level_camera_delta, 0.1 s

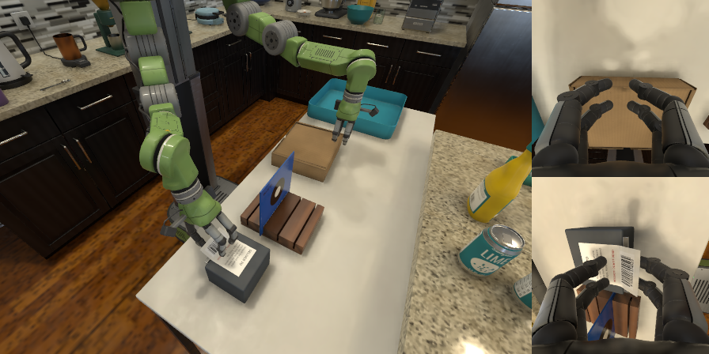R -104 528 319, 30 94 -18, -81 35 47, 36, tips 18 -26 146, 18 25 146, -18 26 146, -18 -25 146. L 287 516 753, 0 100 1, -45 1 -89, 22, tips 18 19 146, 18 -19 146, -18 -19 146, -18 19 146. Base. Camera 1443, 1 69 72, 100 -2 0

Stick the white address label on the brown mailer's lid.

R498496500500500500493t500504500i500495500m500495500r500505500 L500500500500500500501t500500500i500500500m500500500r500500500 B500500500
